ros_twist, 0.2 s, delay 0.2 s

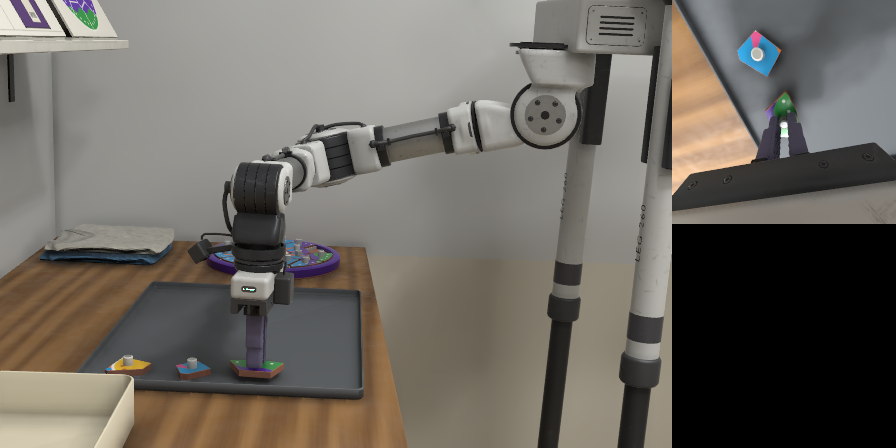R 695 245 773, 0 0 -100, -23 -97 0, 11. Base. Camera 730 1363 1184, -12 -97 -20, -99 11 4

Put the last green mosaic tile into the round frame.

twist: {linear: {x: -0.036, y: -0.167, z: 0.060}, angular: {x: 0.00, y: -0.01, z: -0.27}}
gripper: {position: 0.000}
cmd_vel: {linear: {x: 0.000, y: 0.000}, angular: {z: 0.00}}
